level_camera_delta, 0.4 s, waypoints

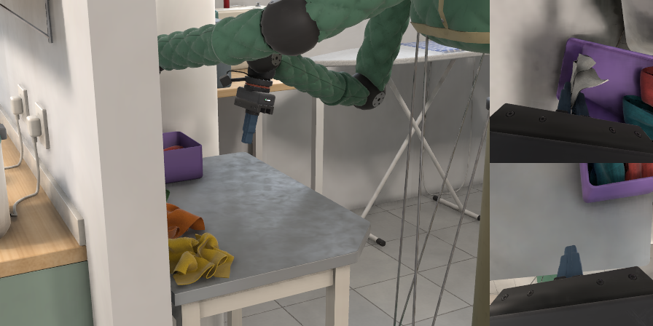R -2 458 1689, -21 97 -13, -51 0 86, 0. L -336 423 1670, -51 82 -25, 74 57 35, 4. Base. Camera 560, 0 30 96, 100 2 0

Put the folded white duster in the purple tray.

R500500500 L504556503500500500501 B500500500
